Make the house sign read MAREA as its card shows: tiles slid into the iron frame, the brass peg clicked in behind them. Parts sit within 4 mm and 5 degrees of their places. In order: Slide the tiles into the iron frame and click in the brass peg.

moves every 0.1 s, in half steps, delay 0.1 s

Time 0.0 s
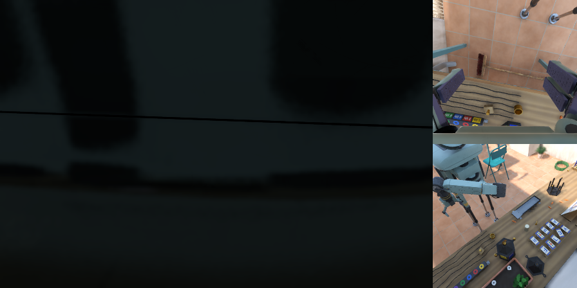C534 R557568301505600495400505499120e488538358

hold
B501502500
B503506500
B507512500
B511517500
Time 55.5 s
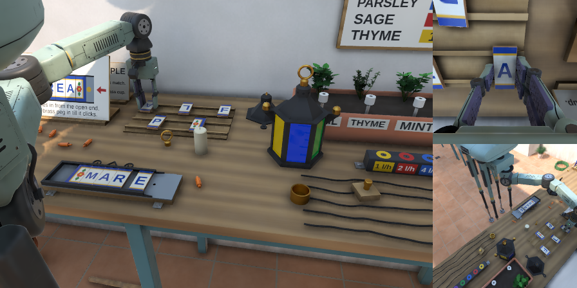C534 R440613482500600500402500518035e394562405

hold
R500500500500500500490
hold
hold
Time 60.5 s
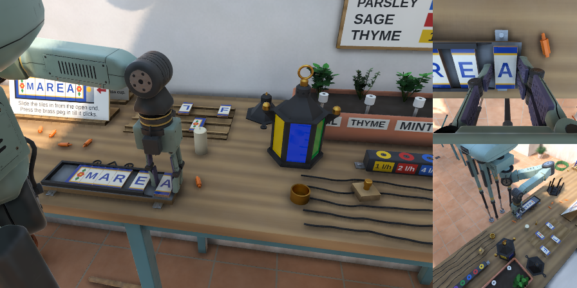C534 R468612382500600500598500482041e379546395

R453500510
R438500510
R438502510
R451500509
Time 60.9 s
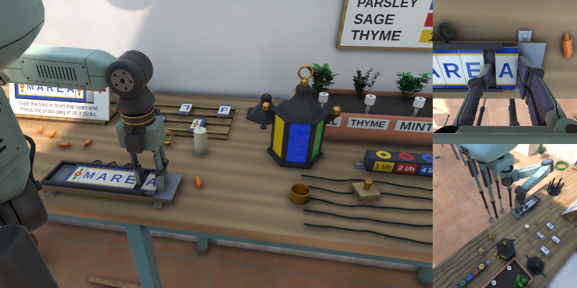C534 R458612384500600500598500482041e369548388

R472500506
R489500502
hold
hold
R500488500
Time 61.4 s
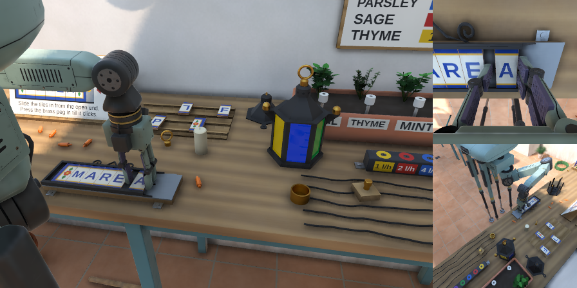C534 R453612384500600500598500482041e362550383

R501474503503500499507
R506460513510500495500
R513452528521500491500e494488489
R525448552534500485500
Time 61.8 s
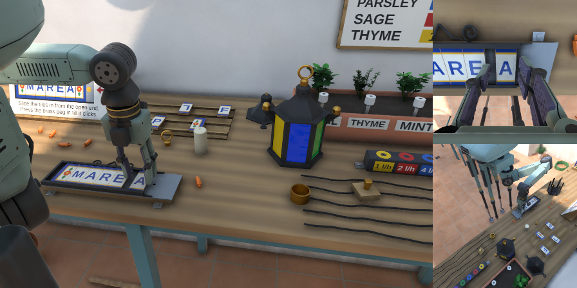C534 R453607386502600503598499482048e362547382

R535450576539500483500
R543452594531500486500
R550456605518502492500
R551464612508502495500
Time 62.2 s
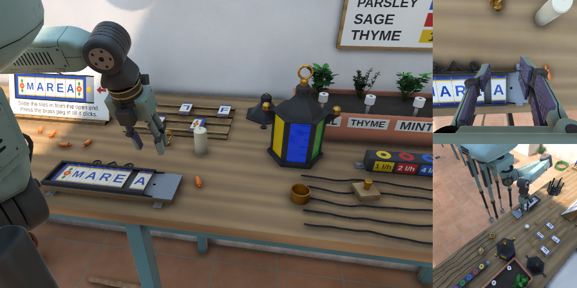C534 R460597400512596526598493481048e363545381

R551472612505500498500
R552482616
R552494614e563508548
R548514604500502500500
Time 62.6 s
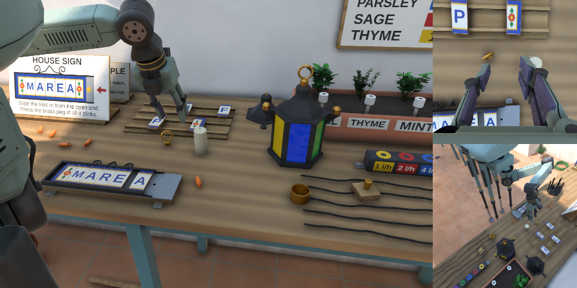C534 R471590424513595530598492480048e374542390

R544530592
R531544563
R517550534500500500500
R508536514
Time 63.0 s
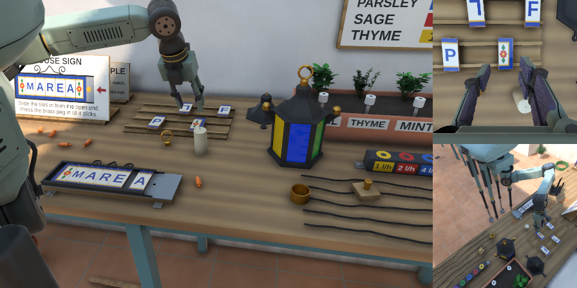C534 R479595443513595529598493480048e385547398

hold
R500502500
hold
R500502500
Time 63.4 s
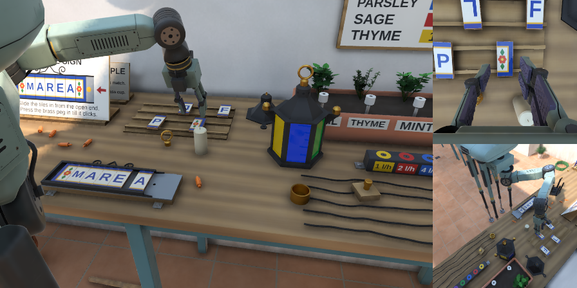C534 R480600444513595529598493480048e386549399

R503508503492500505500
R505516510479500509500
R508528518469500514500
R510536519466500515500
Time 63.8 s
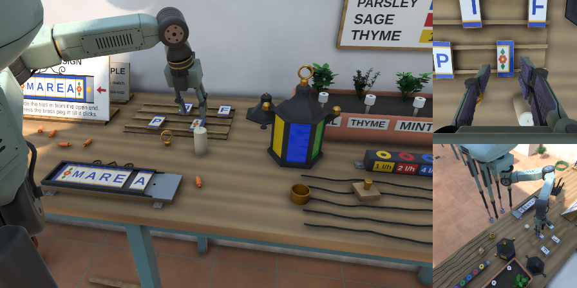C534 R481601445510597522598494480048e390549401

R509536516471500514500
R506532511479500511500
R502528505
R501524503
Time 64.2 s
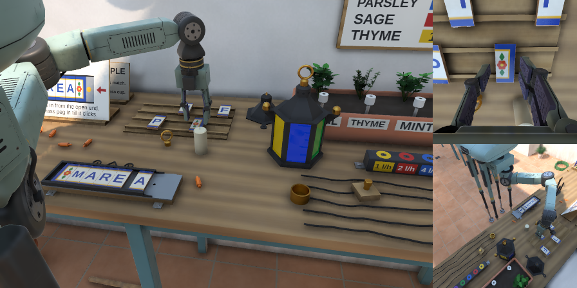C534 R482608449501600501598500481048e402553406

R500518500
R500512500500500500480
hold
hold
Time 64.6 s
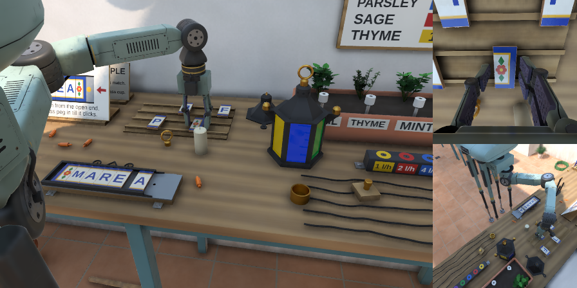C534 R482613449500600500598500481048e403555407

R500500500
hold
hold
hold
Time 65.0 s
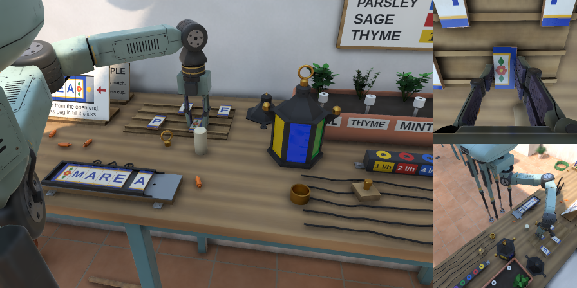C534 R482613449500600500598500481035e403555407

hold
R500488500500500500490
R500472500
R497452497503500499500
R494440489507500498500
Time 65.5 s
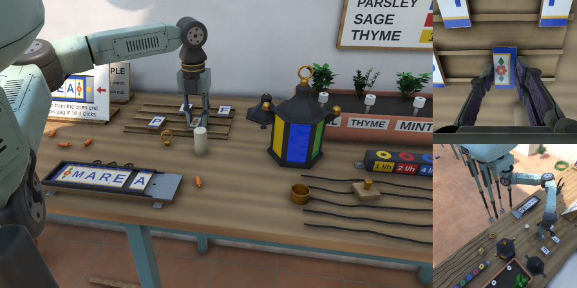C534 R482610449500600500598500481035e403554407

R484428470518500492500
R475426448529500486500
R466434421537500482500e394466446
R466452399534500483500
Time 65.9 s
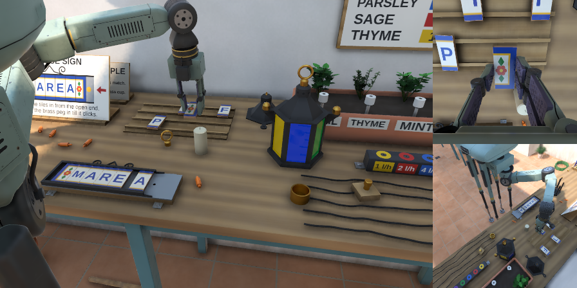C534 R479596443506599513598497481034e392546401

R472476384520500486500
R477494375507500492500
R483512371497500497500
R487526373492500499500
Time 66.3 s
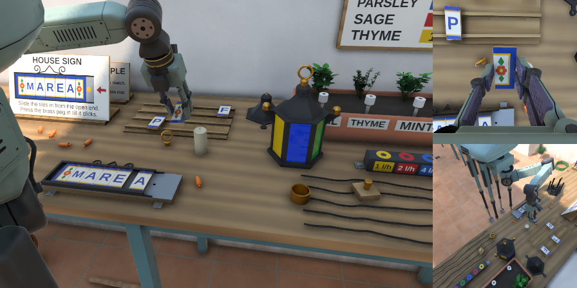C534 R473589420515594531597491480034e375541390

R489538373484500502500
R488548382478500507500e508506507
R489554399468500516500e525510525
R491556424464500521500
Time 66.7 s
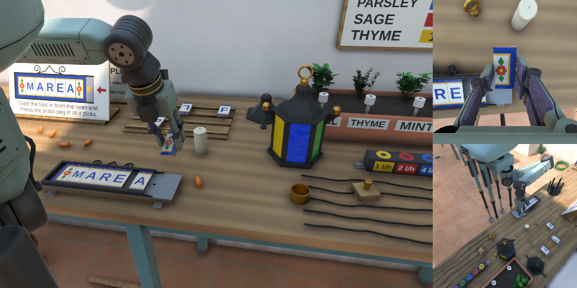C534 R471596394514596523598491480034e372541388

R493552450467500519500
R496542473477500515500
R498524489488498508500
hold
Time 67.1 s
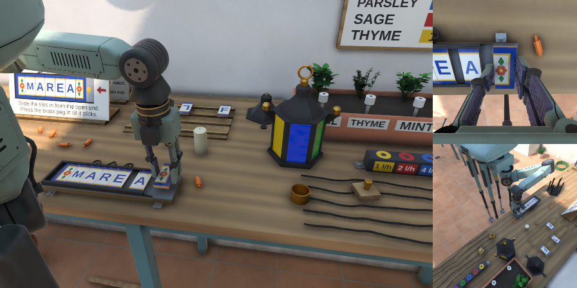C534 R469607382501600502598499482034e379543393

hold
hold
R500510500
R500520500500502500500
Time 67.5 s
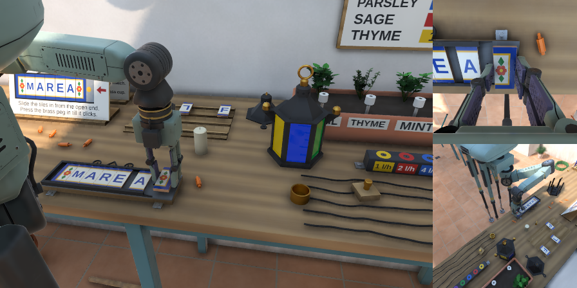C534 R469608382500600501598500483034e379543394

R502520501
R502514501500500500510
R500506500500500500506
hold
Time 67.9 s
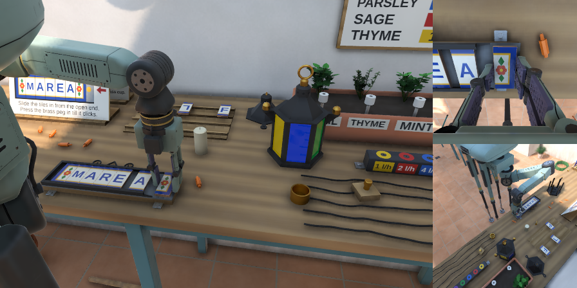C534 R469612382500600500598500482038e380545395

R500500500
R500498500
R501488498
R505480498500500500482
R525484497
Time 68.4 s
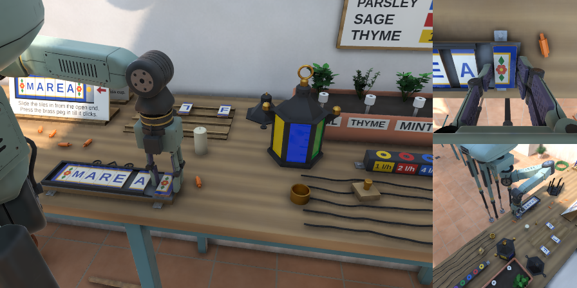C534 R469611382500600500598500482041e380544395

R543496493
R551502490
R545504489
R528510494
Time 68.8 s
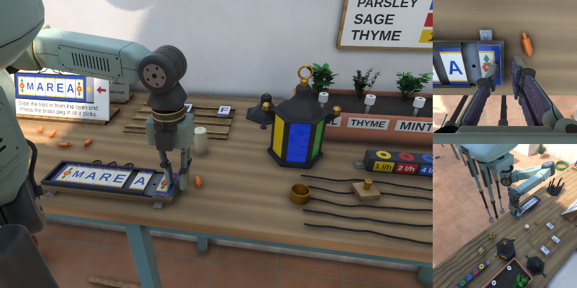C534 R476609380499600500598501482023e388542398

R509516499
R497514501
R490506503
R481502504
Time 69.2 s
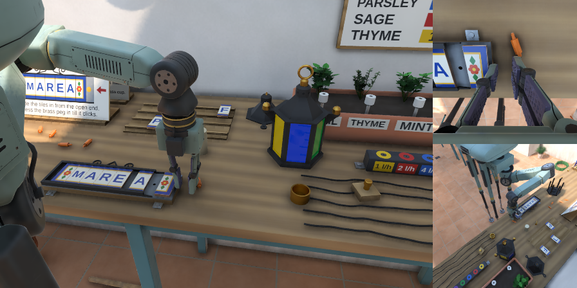C534 R480612380499600500598501482023e392542400

R470500506
R458500508e451514483
R451500509
R453500510
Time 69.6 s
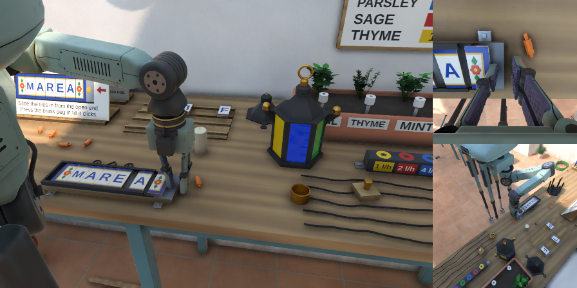C534 R474612381500600500598500482023e385543397

R458500508
R473500504
R481500504
hold
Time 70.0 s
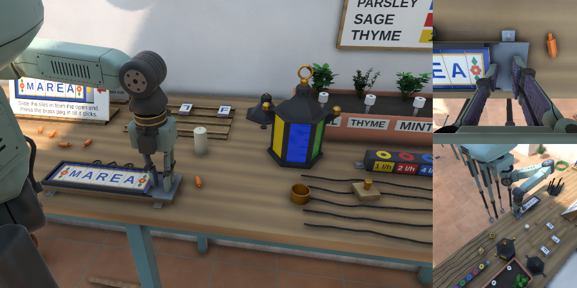C534 R465612382500600500598500482023e376545392

hold
hold
R500488500
R503474499501500498508
